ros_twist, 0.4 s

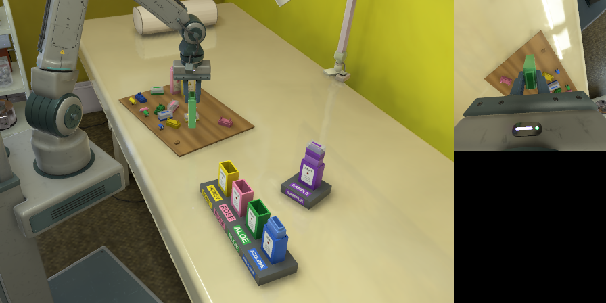R 465 -85 169, 1 0 -100, -76 65 -1, 23. Base. Camera -377 -1025 886, 59 55 -59, 70 -71 4

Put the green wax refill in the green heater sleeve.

twist: {linear: {x: -0.083, y: -0.209, z: 0.067}, angular: {x: 0.01, y: -0.01, z: 0.17}}
gripper: {position: 0.020}
cmd_vel: {linear: {x: 0.000, y: 0.000}, angular: {z: 0.000}}
